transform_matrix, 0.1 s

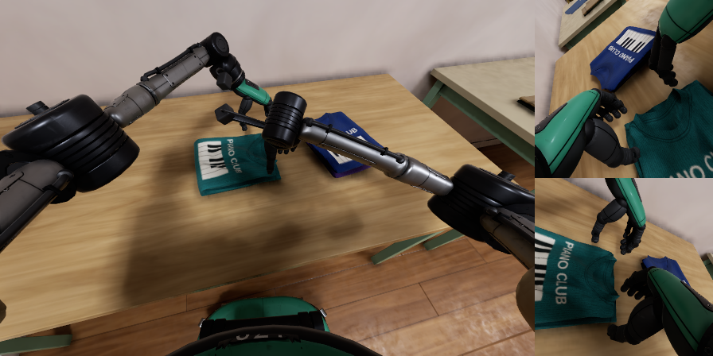R 482 -48 79, -2 8 -100, 96 -29 -4, 59, tips 15 10 125, 21 84 125, 4 84 125, -12 84 121, -28 87 109. L 624 -11 71, -10 5 -99, -14 99 6, 60, tips 15 -9 124, 21 -84 125, 4 -84 125, -13 -84 121, -27 -86 110. Base. Camera 144 -6 462, 59 -5 -81, -7 -100 1
right matrix: 0.295 0.955 -0.017 0.482 0.953 -0.293 0.083 -0.048 0.074 -0.040 -0.996 0.079; gripper: 0.059; thumb: 0.015 0.010 0.125; index: 0.021 0.084 0.125; middle: 0.004 0.084 0.125; ring: -0.012 0.084 0.121; little: -0.028 0.087 0.109
left matrix: -0.986 -0.136 -0.098 0.624 -0.141 0.989 0.050 -0.011 0.090 0.063 -0.994 0.071; gripper: 0.060; thumb: 0.015 -0.009 0.124; index: 0.021 -0.084 0.125; middle: 0.004 -0.084 0.125; ring: -0.013 -0.084 0.121; little: -0.027 -0.086 0.110
base: 0.000 0.000 0.000

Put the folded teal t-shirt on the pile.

right matrix: 0.405 0.914 -0.014 0.484 0.911 -0.402 0.094 -0.043 0.081 -0.051 -0.995 0.072; ring: -0.012 0.085 0.121; little: -0.027 0.086 0.109
left matrix: -0.986 -0.136 -0.098 0.624 -0.142 0.988 0.057 -0.010 0.089 0.071 -0.994 0.066
